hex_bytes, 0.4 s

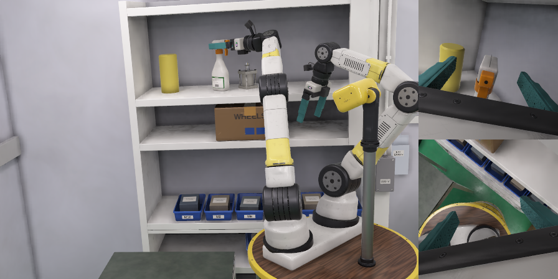R 370 408 1860, -22 95 22, 71 0 71, 110. L 41 134 2160, -78 5 63, 63 0 78, 110. Camera 1709, -1 25 97, 100 6 0

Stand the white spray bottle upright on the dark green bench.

8008008008008008000008047FA934800800800000
